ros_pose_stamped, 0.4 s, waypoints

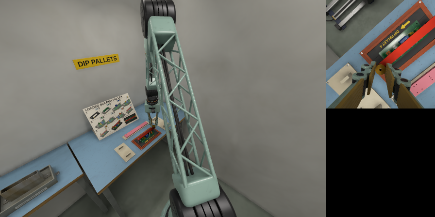R 623 -389 91, 0 0 -100, 75 66 0, 25. Base. Camera 38 144 803, 55 -62 -56, -75 -66 0
pose: {position: {x: 0.6227, y: -0.3888, z: 0.0914}, orientation: {x: 0.410, y: 0.912, z: 0.000, w: 0.000}}
gripper: {position: 0.0248}
base: {forward: 0.0000, left: 0.0000, turn_left: 0.000}

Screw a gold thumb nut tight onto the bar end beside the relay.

pose: {position: {x: 0.6225, y: -0.3886, z: 0.0907}, orientation: {x: 0.601, y: 0.799, z: 0.000, w: 0.000}}
gripper: {position: 0.0203}
base: {forward: -0.0001, left: 0.0005, turn_left: 0.000}
